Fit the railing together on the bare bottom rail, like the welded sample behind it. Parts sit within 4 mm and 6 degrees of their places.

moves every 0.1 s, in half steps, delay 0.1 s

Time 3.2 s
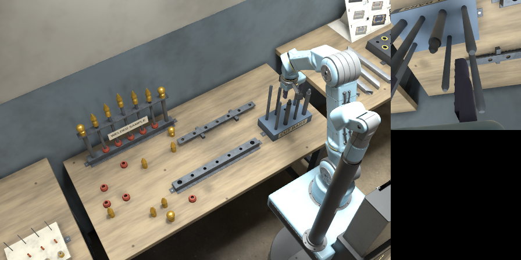C552 R576824544500600499415500448072e597724483

hold
B500505500
B500517500
B500532500
B500544500
B500550500
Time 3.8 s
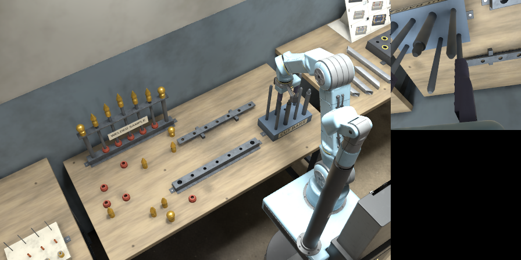C552 R568824539500600499415500448072e591724479

B500550500
B500543500
B500531500
B500515500
hold
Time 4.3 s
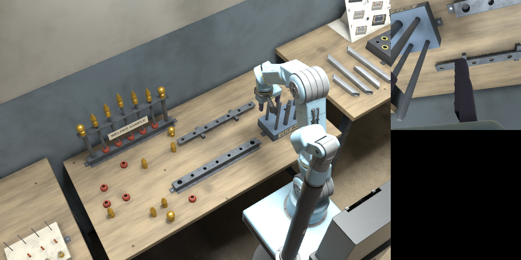C552 R548824527500600499415500448072e571724466

hold
hold
hold
hold
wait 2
R500498500e502504496
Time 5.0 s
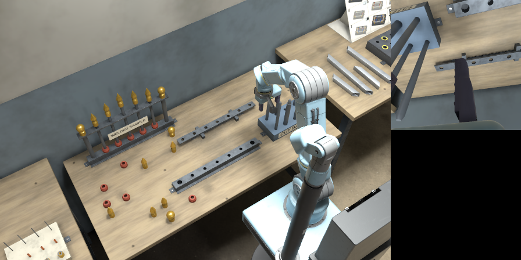C552 R549824528500600499415500448072e570724466

Re504510492
Re504516490
Re506518488
Re506522486
Re506526484
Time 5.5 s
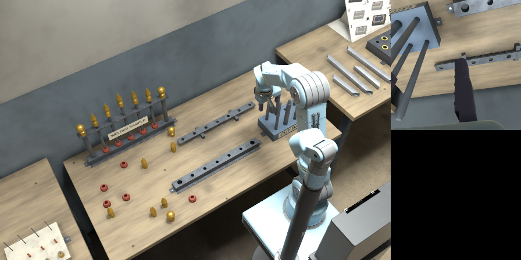C552 R548824528500600499415500448072e571727464

Re508530482
R500498500e508532482
Re508534482
Re508536484
Re508536484
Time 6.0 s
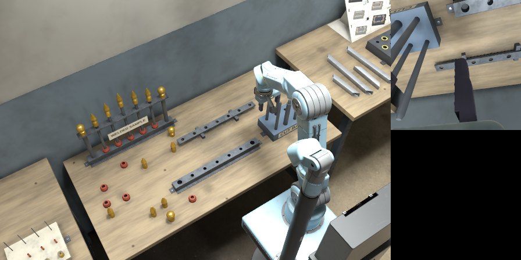C552 R548824528500600499415500448072e573735460

Re506536486
Re506536486
Re506536488
Re506536488
Re504536490
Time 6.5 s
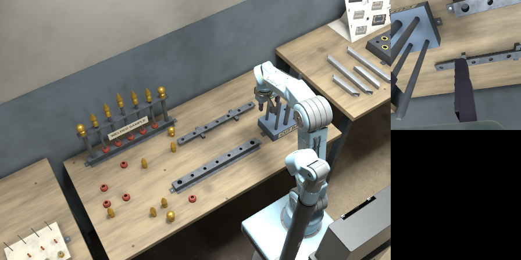C552 R548824528500600499415500448072e575746456

R500502500e504532492
Re504526494
Re502520494
Re500516496
R500502498
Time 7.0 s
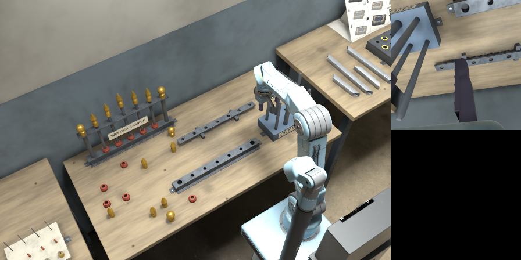C552 R548824528500600499415500448072e576754454

hold
hold
hold
R484512496498504498500
R464526490496508498475
R442540482492514496500
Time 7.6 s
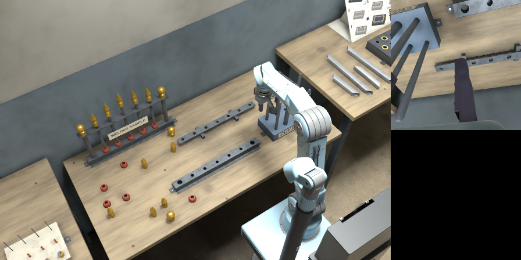C552 R547825527500600499414500449072e575755454

R430548476490520494500
R420552470488524494500
R420552464486526494500
R424550458486530496500
R428546454484530496500
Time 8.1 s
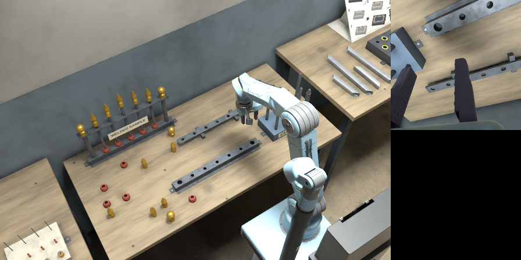C552 R528838520505599488406501466047e566758461

R434542446484530496500
R434540444484530498500
R438536442484532500500
R442534444484532500500
R444534442482530500500
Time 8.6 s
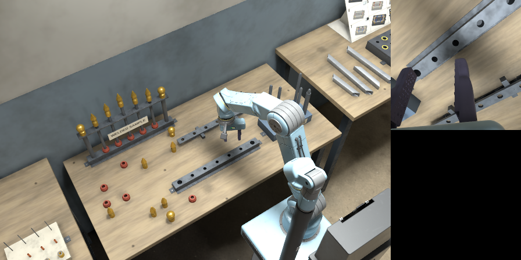C552 R510849505502596473400501496047e556761465

R442534440482530502500
R440536440484530504500
R438536440484530504500
R436540440484530504500
R434542440484530506500
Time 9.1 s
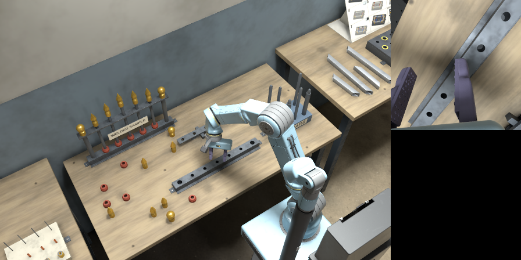C552 R493859489491591459403501525047e548765466

R430544440486528508500
R430544442488526508500
R432544444490524506500
R440540450492520506500
R452532462494512506500
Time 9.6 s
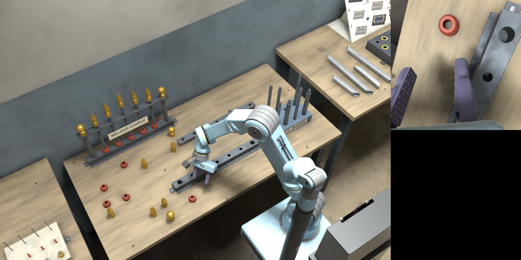C552 R475871472475584452413502549047e538770467

R470522476496506504500
R486510490
hold
hold
hold
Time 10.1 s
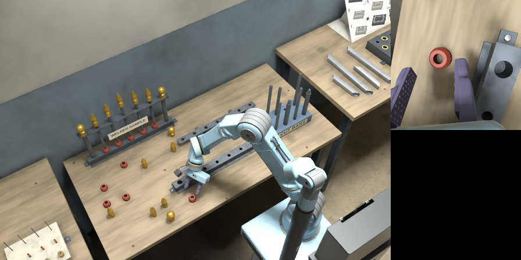C552 R468876466469582451416501555047e532773468

hold
R500516490
R498532482
R498542480
R500542484
R502536488
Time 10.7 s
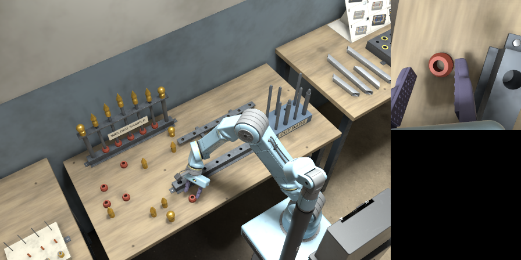C552 R467882463469582451416501554047e530776469

R502528492
R502520496
R500514498
R500506498500502500500
hold
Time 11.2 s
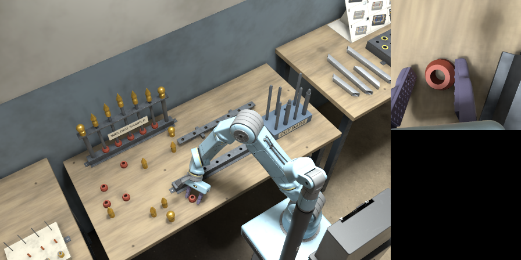C552 R468889461469582451416501554047e526779471

hold
R500500500500500500460
R500500500500500500460
R500500500500500500460
R500500500500500500460
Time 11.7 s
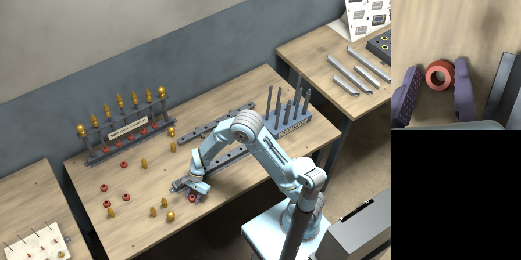C552 R468889461469582452417501555034e526779471

hold
hold
R500498502
R504488504
R510476512
R526472530500498500500
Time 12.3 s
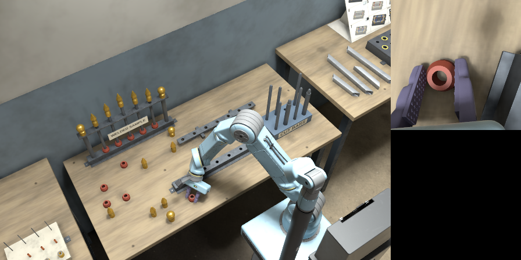C552 R468888461469582452416501555033e527779471

R540470548
R552468560498498500500
R560468568498496498500
R562472570500496498500
R562472572500496500500
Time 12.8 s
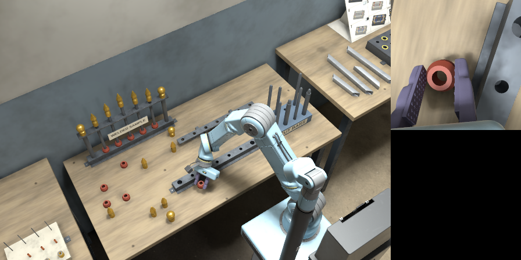C552 R479880475470582450415501553033e537773474

R564478572500494500500
R564484572500494500500
R564490570500496500500
R568494572500496500500
R570498572500496500500
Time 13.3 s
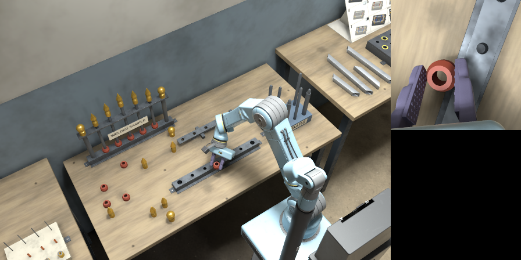C552 R497874494472582449413501549033e548771480

R568500572500496500500
R566500572500496500500
R564500572500496500500
R564500570500496500500
R558500564
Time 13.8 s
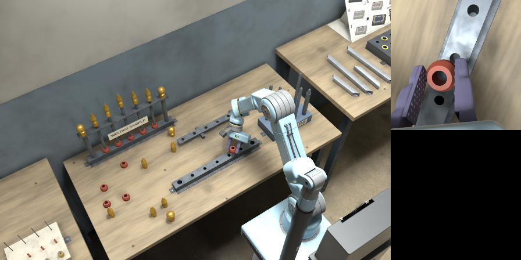C552 R516874514474581448411501546033e556774490

R544502548500498500500
R528502532
R512500516
hold
hold
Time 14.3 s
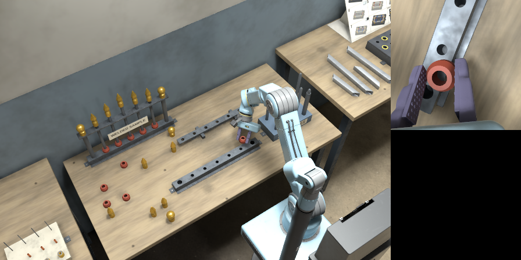C552 R526874526474581447410501544033e560777496

hold
R494504484
R490510468
R488516468
R490522476
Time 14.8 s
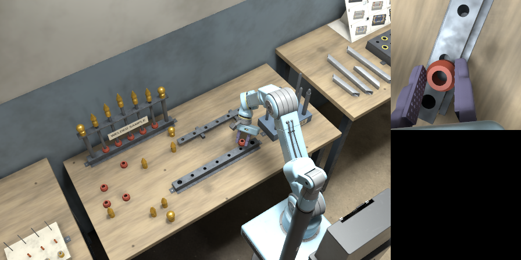C552 R524876522474581448410500544033e559777495

R494522484
R498516492
R500514498
R500510500500500500510
hold
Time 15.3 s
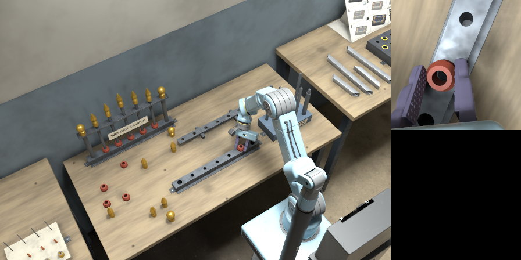C552 R523881519474581447410501544033e558778496

hold
hold
R500498502
R498488504
R496474508
R494466506
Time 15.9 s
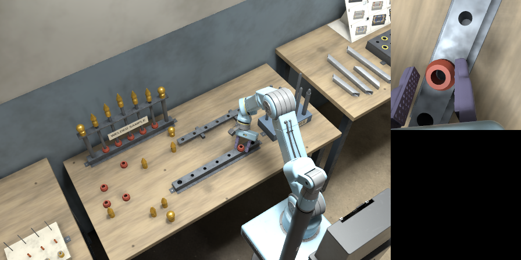C552 R523880519474581448410501545043e558778496

R488466502500500500504
R468476492500502500500
R444490478500506500500
R418498466500510500500
R406502462502512500500
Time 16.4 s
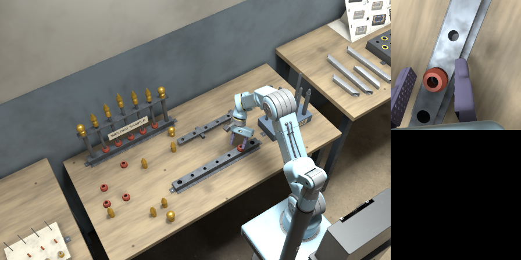C552 R516873518473581448412501547047e556775491

R400502460500516500500
R400502460500518500500
R398502458500518500500
R398502458500520500500
R398502460500520502500
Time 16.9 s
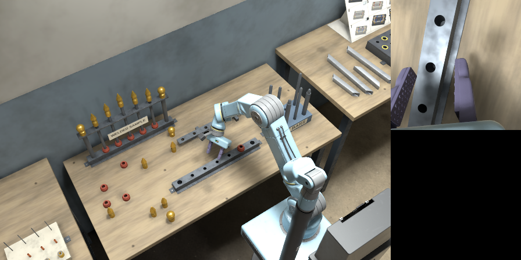C552 R489874507467582453419501559047e544776485

R400502462500520502500
R398500462502522500500
R398500460502524500500
R398500460500522502500
R400502462500522500500
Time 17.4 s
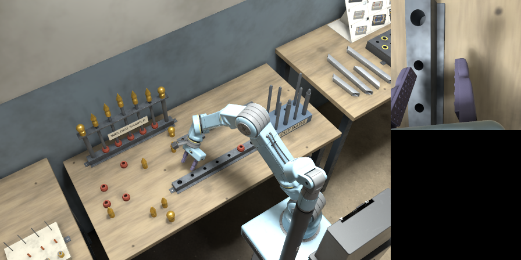C552 R461874495458582461433501574047e531779476

R398502462500522500500
R398502460500522502500
R398502462500520502500
R400502462502520500500
R400504464502518500500
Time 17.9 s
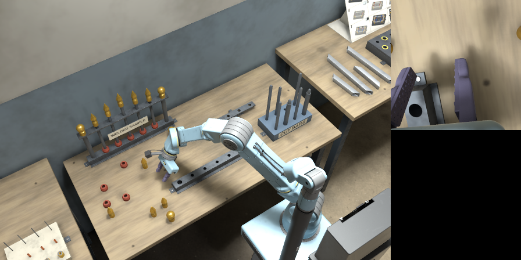C552 R433874484451582470449501586047e516786466

R400504462500516500500
R402506464500514500500
R410506466502512502500
R430504474502510502500
R454502484
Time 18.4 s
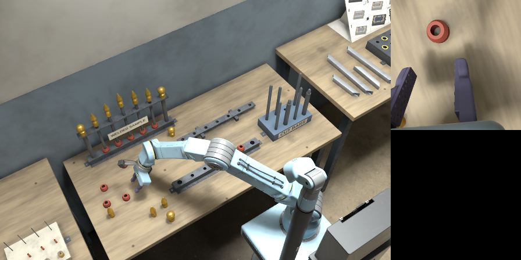C552 R406876474448582478462501593047e501800454

R478500494
hold
hold
R500500502
R498502500
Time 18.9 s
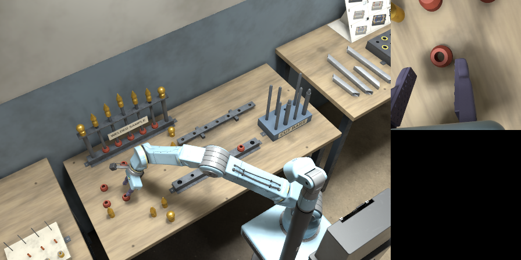C552 R400876471447582479464501593047e497805452

R492516494
R486532488
R484542486
R488542488
R492536490
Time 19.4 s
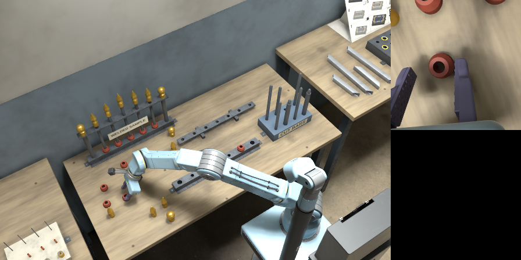C552 R397883469447582479464500593047e495809452

R496528494
R498520496
R498516498
hold
hold
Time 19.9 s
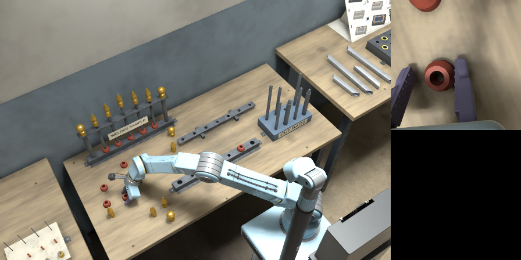C552 R396890468447582479464500593047e493813452

R500498500500502500460
R500500500500502500460
R500500500500500500460
R502500500500500500465
hold
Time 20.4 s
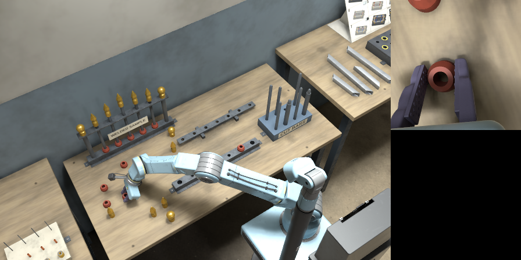C552 R396890468447582480465500594031e493813451

R500500500
R500498500
R506488502
R516478506
R538474516
R562476526
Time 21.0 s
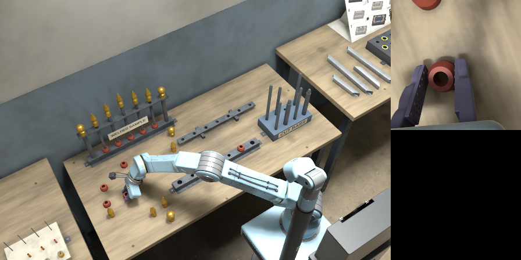C552 R398887468446582480465500594031e494810451

R580476532
R590478536
R594478536
R594480536
R594482536
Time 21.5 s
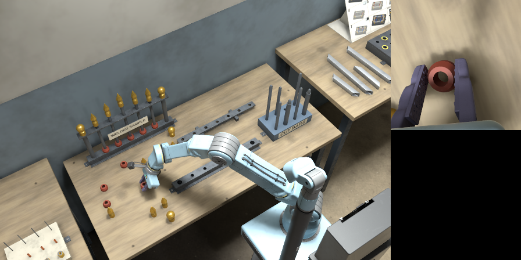C552 R419881477446582480465500594031e508792459

R596482538
R598484538
R596488534498498500500
R596490534
R596490536
